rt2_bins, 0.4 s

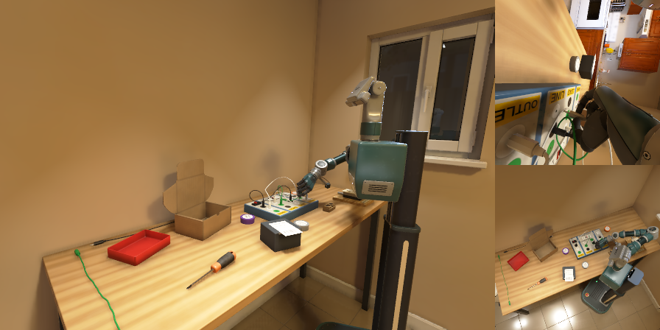R 338 -217 91, 78 14 -62, -18 98 0, 1, tips 18 36 106, 20 58 108, 6 46 62, -10 44 56, -22 42 51. Base. Camera 276 1065 453, 25 -95 -16, -97 -26 2

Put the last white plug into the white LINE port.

0 129 128 126 133 112 128 255 128 128 128 128 128 128 128 128 128 128 128 128 128 128 128 128 128 128
